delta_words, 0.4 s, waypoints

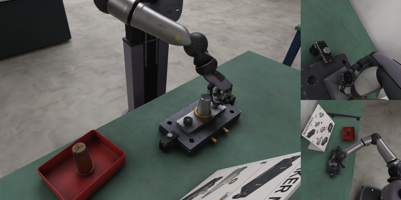R 222 447 542, 0 100 0, 85 0 -53, 15, tips 11 20 105, 12 57 105, 6 38 53, -8 36 47. Base. Camera 515, 0 64 77, 100 -1 0

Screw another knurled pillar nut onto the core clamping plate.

R left 9 up 1 away 7 tipnear 8 tipleft 5 open 15t501489500i500513500m500499506r500499504 B500500500
